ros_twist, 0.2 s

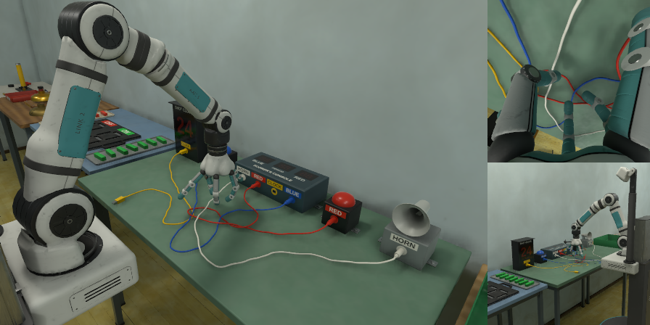R 523 42 59, 0 0 -100, -18 -98 0, 51, tips 0 -34 146, 112 -36 130, 19 27 146, -19 27 146, -112 -36 129. Base. Camera -67 -647 582, 65 64 -41, 70 -71 2

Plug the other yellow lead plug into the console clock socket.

twist: {linear: {x: -0.022, y: 0.012, z: 0.075}, angular: {x: 0.00, y: 0.00, z: 0.28}}
gripper: {position: 0.051}
thumb: {thumb_x: 0.000, thumb_y: 0.000, thumb_z: 0.000}
index: {index_x: -0.003, index_y: 0.002, index_z: 0.005}
middle: {middle_x: 0.000, middle_y: 0.000, middle_z: 0.000}
ring: {ring_x: 0.000, ring_y: 0.000, ring_z: 0.000}
little: {little_x: 0.000, little_y: 0.000, little_z: 0.000}
cmd_vel: {linear: {x: 0.000, y: 0.000}, angular: {z: 0.00}}
